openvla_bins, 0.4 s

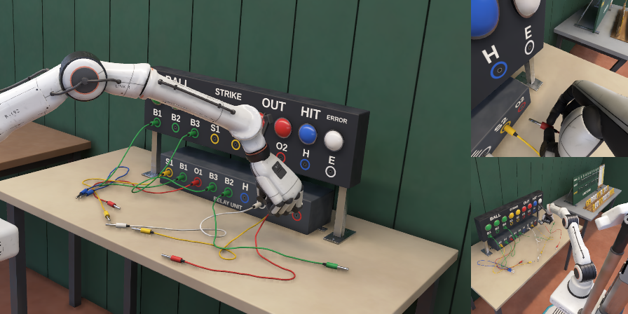R 110 145 1759, -14 69 71, 83 47 -29, 0, tips 23 50 155, 26 77 157, 9 64 89, -14 61 79, -31 60 72. Base. Camera 755, 7 -95 -30

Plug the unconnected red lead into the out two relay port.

145 146 144 142 174 131 0 128 128 128 128 128 128 128 128 128 128 128 128 128 128 128 128 128 128
